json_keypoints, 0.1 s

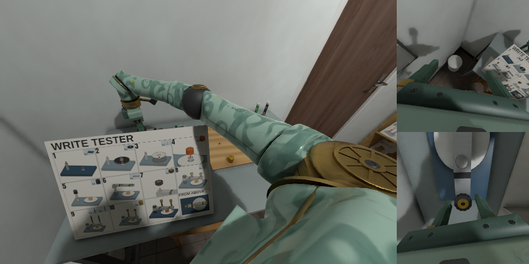R 639 -184 118, 0 -1 -100, -95 31 0, 55. L 320 391 409, 68 -9 -73, -8 -100 5, 110. Base. Head -43 41. Camera 122 -57 500, 56 -52 -65, -68 -73 0
{"right": {"points": [639.3, -182.7, 238.2, 674.6, -195.6, 118.2, 603.3, -172.1, 118.2]}, "left": {"points": [239.3, 401.6, 496.7, 315.4, 326.2, 412.1, 325.4, 455.7, 405.6]}, "base": [0.0, 0.0, 0.000], "head": [-0.746, 0.709]}

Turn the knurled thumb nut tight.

{"right": {"points": [639.5, -182.5, 241.4, 674.9, -195.5, 121.4, 603.6, -171.7, 121.3]}, "left": {"points": [239.5, 401.7, 496.5, 315.6, 326.3, 412.0, 325.6, 455.7, 405.5]}, "base": [0.0, 0.1, 0.000]}
